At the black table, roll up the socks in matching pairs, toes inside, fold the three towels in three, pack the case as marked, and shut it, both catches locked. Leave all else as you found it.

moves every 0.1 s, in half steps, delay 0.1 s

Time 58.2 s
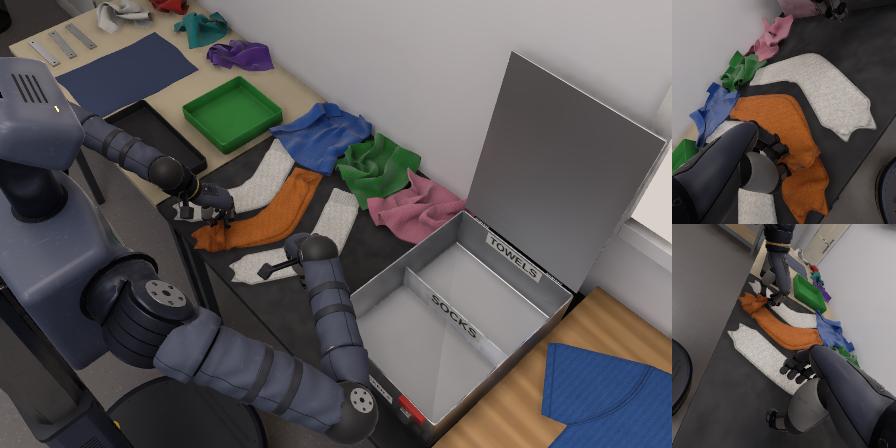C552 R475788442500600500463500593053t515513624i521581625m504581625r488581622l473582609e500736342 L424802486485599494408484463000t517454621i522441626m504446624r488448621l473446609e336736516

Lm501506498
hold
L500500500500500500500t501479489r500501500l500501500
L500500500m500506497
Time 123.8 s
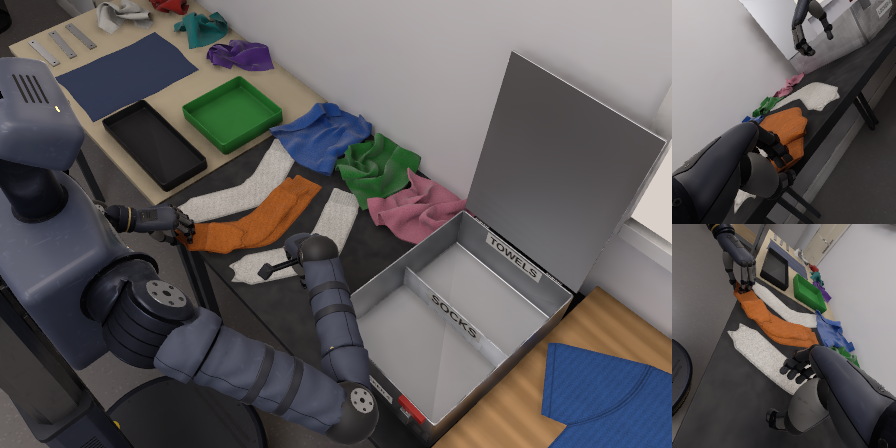C552 R475788442500600500463500593053t515513624i521581625m504581625r488581622l473582609e500736342 L402811481540591510411541479008t515465624i521443625m504442625r487447622l472445609e303730502

hold
hold
L503498502500498507500t500498500i500502500m500501500
L506496502497498515500t501489497i500506499m501504499
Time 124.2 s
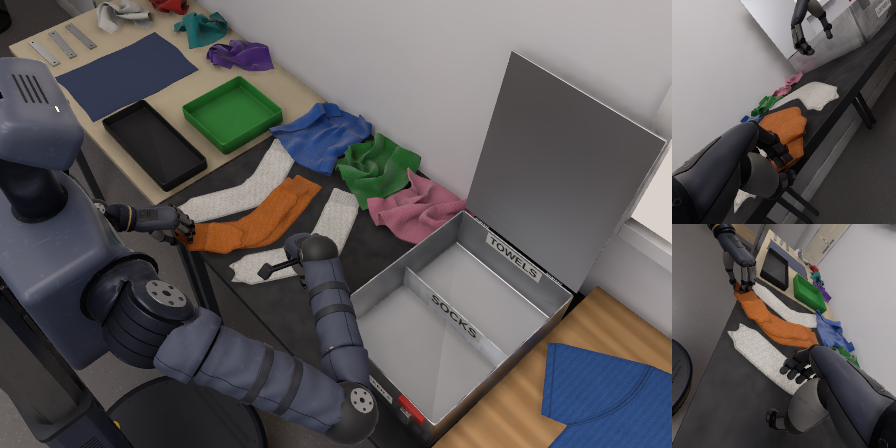C552 R475788442500600500463500593053t515513624i521581625m504581625r488581622l473582609e500736342 L402811481539591509411541479009t515465624i521442625m504442625r487447622l472445609e303730502

L509494501495500518500t502479492i499511496m501506497
L509496501495502518500t503473487i499514494m501508496r500501500l500501500
L508496503497500518500i499514494
L506496502497500518500t503477489m500506498
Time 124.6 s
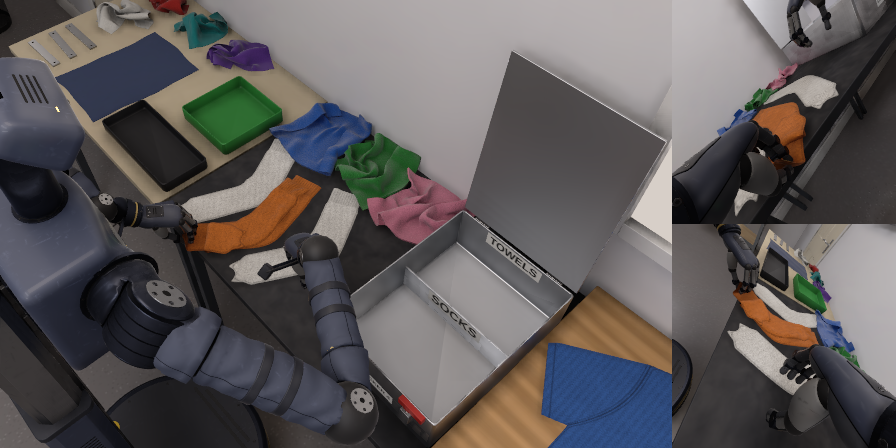C552 R475788442500600500463500593053t515513624i521581625m504581625r488581622l473582609e500736342 L403810481528596507407529477000t515459622i521445624m505445624r487447622l472445609e306729505

L504498498496500512500t503477489
L503498500t503476489i499515494m500506498r500501500l501501500
Li498516494r500502500l501502500
Lm500507497
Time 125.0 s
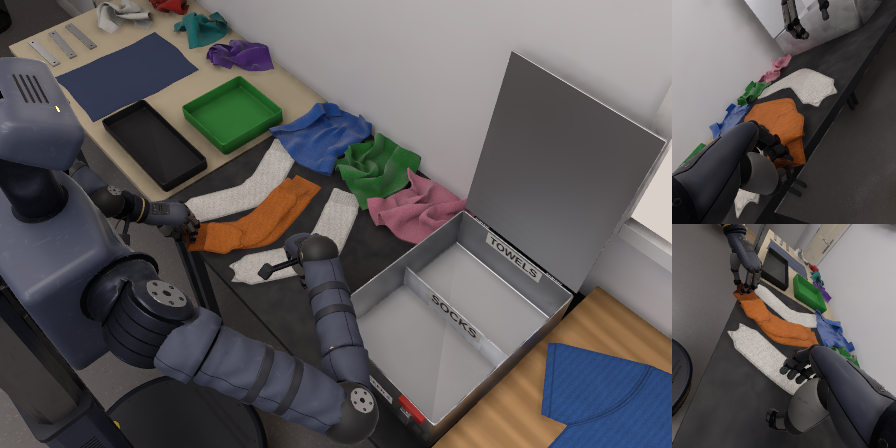C552 R475788442500600500463500593053t515513624i521581625m504581625r488581622l473582609e500736342 L404810481520598505405521477000t516458622i522444625m504446624r487448622l472446609e308729506

Lt503476488i498517493
Lr500501500l500501500
Lt505475488m501507497
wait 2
L506490502499502504500i500518493m500508497r500501499l500501500
